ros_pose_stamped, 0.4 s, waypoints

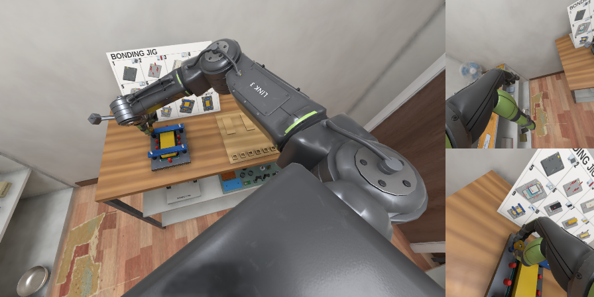R 610 -51 72, 2 1 -100, 91 -41 1, 16, tips 13 32 123, 24 59 125, 7 68 126, -10 43 56, -22 41 51. L 403 372 476, 0 0 -100, -100 0 0, 96, tips 15 12 123, 21 -106 124, 4 -106 125, -13 -107 122, -28 -104 102. Base. Head -37 56. Camera 82 -37 584, 44 -33 -83, -60 -80 1
right_pose: {position: {x: 0.6102, y: -0.0511, z: 0.0724}, orientation: {x: 0.840, y: 0.543, z: 0.008, w: 0.002}}
right_gripper: {position: 0.0165}
right_thumb: {thumb_x: 0.0128, thumb_y: 0.0321, thumb_z: 0.1234}
right_index: {index_x: 0.0243, index_y: 0.0590, index_z: 0.1246}
right_middle: {middle_x: 0.0071, middle_y: 0.0680, middle_z: 0.1262}
right_ring: {ring_x: -0.0100, ring_y: 0.0427, ring_z: 0.0561}
right_little: {little_x: -0.0216, little_y: 0.0414, little_z: 0.0512}
left_pose: {position: {x: 0.4028, y: 0.3719, z: 0.4760}, orientation: {x: 0.708, y: -0.707, z: -0.001, w: 0.002}}
left_gripper: {position: 0.0960}
left_thumb: {thumb_x: 0.0151, thumb_y: 0.0120, thumb_z: 0.1231}
left_index: {index_x: 0.0211, index_y: -0.1057, index_z: 0.1242}
left_middle: {middle_x: 0.0040, middle_y: -0.1062, middle_z: 0.1253}
left_ring: {ring_x: -0.0125, ring_y: -0.1069, ring_z: 0.1215}
left_little: {little_x: -0.0281, little_y: -0.1044, little_z: 0.1022}
base: {forward: 0.0000, left: 0.0000, turn_left: 0.000}
head: {pan: -0.638, tilt: 0.981}

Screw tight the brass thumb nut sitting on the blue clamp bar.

right_pose: {position: {x: 0.6083, y: -0.0559, z: 0.0729}, orientation: {x: 0.893, y: 0.451, z: 0.003, w: 0.002}}
right_gripper: {position: 0.0000}
right_thumb: {thumb_x: 0.0207, thumb_y: 0.0599, thumb_z: 0.1115}
right_index: {index_x: 0.0212, index_y: 0.0452, index_z: 0.1201}
right_middle: {middle_x: 0.0054, middle_y: 0.0455, middle_z: 0.1166}
right_ring: {ring_x: -0.0102, ring_y: 0.0423, ring_z: 0.0564}
right_little: {little_x: -0.0207, little_y: 0.0398, little_z: 0.0527}
left_pose: {position: {x: 0.4019, y: 0.3713, z: 0.4766}, orientation: {x: 0.707, y: -0.707, z: -0.001, w: 0.001}}
base: {forward: -0.0001, left: -0.0003, turn_left: -0.001}
